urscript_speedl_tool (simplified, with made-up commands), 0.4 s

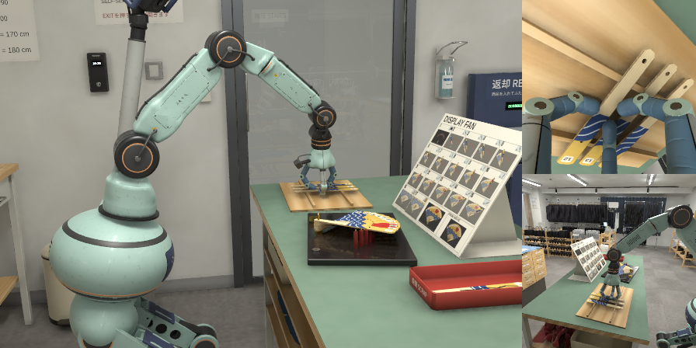R 171 436 1657, -2 98 18, -9 -18 98, 23, tips 0 -21 132, 16 10 132, -16 10 131. Base. Camera 452, -1 22 98, 100 3 0

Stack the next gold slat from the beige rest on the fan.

speedl(in_tool([0.004, -0.004, -0.094, 0.00, -0.01, 0.03]), a=5)
rq_move(240)
set_thumb([0.000, 0.000, 0.000])
set_index([0.000, 0.000, 0.000])
set_middle([0.000, 0.000, 0.000])
set_base([0.000, 0.000, 0.000])
